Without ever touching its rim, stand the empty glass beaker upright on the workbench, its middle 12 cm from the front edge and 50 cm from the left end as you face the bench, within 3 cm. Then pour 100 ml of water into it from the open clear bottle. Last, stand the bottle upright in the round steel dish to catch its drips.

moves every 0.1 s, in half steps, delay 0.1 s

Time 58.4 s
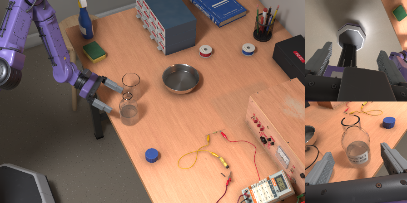C550 R460865562586539467464500407094e390763599 L354760657500600500594500465094e293743613

R556532479e550540499
R552524481e544532495
R542518483
R532512487
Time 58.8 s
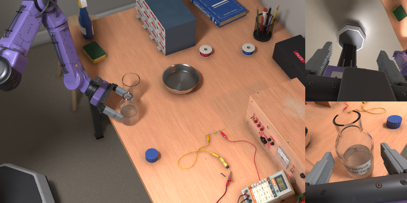C550 R470871558586539467464500407094e399771600 L354760657500600500594500465094e293744613

R522506492
R514504496
hold
hold
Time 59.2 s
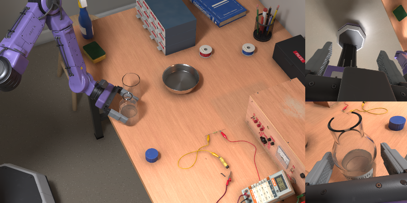C550 R474872557586539467464500407094e403774599 L354760657500600500594500465094e293744613

hold
R498500500500500500492
hold
hold
R500500500500500500492
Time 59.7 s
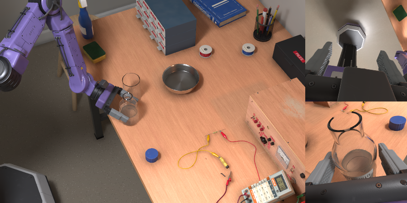C550 R474872557586539467464500407086e403774599 L354760657500600500594500465094e293744613

hold
R500500500500500500492
hold
R500498500500500500492
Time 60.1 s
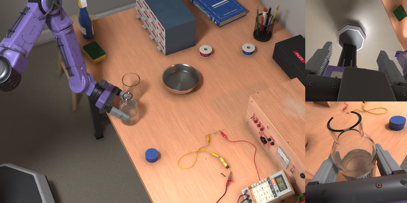C550 R474872557586539467464500407071e403774599 L354760657500600500594500465094e293744613

hold
R500498500500500500492
hold
hold
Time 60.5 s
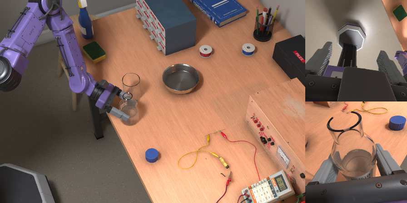C550 R474872557586539467464500407071e403774599 L354760657500600500594500465094e293744613

hold
hold
hold
hold
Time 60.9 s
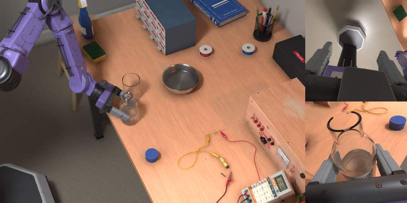C550 R474872557586539467464500407071e403774599 L354760657500600500594500465094e293744613

R498490500
R498482500
R496470500496500500500
R494462500494500502500
